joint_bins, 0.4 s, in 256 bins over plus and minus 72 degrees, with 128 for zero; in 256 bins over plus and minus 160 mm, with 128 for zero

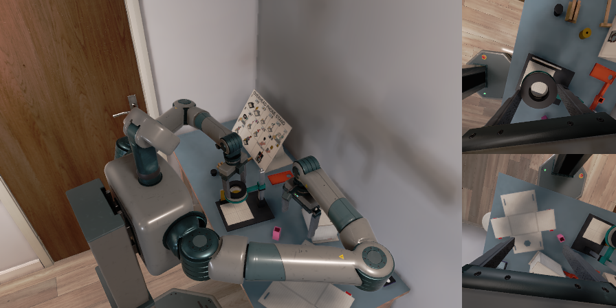R joints 89 43 -82 125 -86 96 -98, 489 -185 272, 0 0 -100, 0 100 0, 128. L joints 72 41 -81 133 75 -97 16, 451 156 168, 6 -1 -100, 96 27 6, 93. Torso joints 738. Base. Camera -147 -739 1317, 41 63 -66, 83 -56 -2

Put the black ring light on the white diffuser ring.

128 128 128 128 128 128 128 255 126 128 126 127 124 129 127 173 128 128 128 128
